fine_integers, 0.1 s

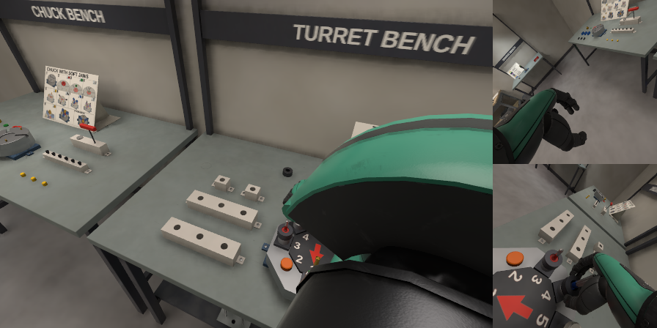R 219 -528 124, -2 0 -100, 96 28 -2, 35, tips 15 20 124, 24 69 125, 7 71 125, -10 43 56, -22 42 51. L 454 406 448, -1 0 -100, -100 -1 1, 43, tips 15 -17 125, 24 -76 125, 6 -76 125, -10 -41 66, -22 -39 59. Base. Head -51 38. Camera 56 -67 678, 49 -61 -62, -78 -63 0
21936,-52762,12389,-18732,-25034,160,3542,1522,1960,12433,2355,6944,12499,670,7061,12493,-981,4345,5569,-2170,4159,5081,45430,40633,44799,22298,-22082,-141,4334,1528,-1739,12453,2373,-7578,12545,640,-7568,12542,-1010,-4063,6630,-2151,-3855,5947,0,0,0,-8942,6642

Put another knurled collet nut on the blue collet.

21917,-52764,12264,-17339,-25896,270,3733,1522,1860,12433,2355,7144,12499,670,7261,12493,-996,4287,5587,-2131,4159,5081,45467,40603,44791,22298,-22081,-148,4332,1534,-1745,12454,2370,-7581,12543,634,-7612,12523,-1015,-4073,6609,-2099,-3863,5922,2,4,0,-8940,6641
